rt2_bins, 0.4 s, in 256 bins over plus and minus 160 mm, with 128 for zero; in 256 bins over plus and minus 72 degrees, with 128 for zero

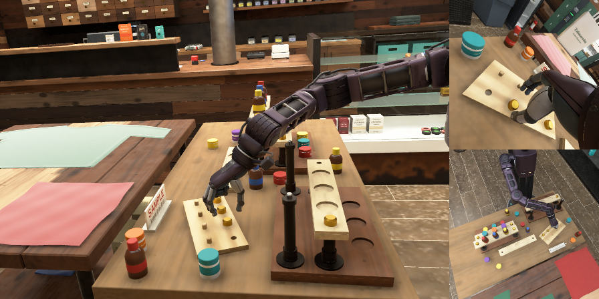R 580 145 54, -1 0 -100, 91 42 -1, 44, tips 13 11 104, 20 68 105, 5 68 105, -8 33 55, -18 33 50. Base. Camera 297 849 477, 34 -87 -34, -94 -34 -7

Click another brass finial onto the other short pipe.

0 129 128 124 128 128 128 115 128 128 128 128 128 128 128 128 128 128 128 128 128 128 128 128 128 128
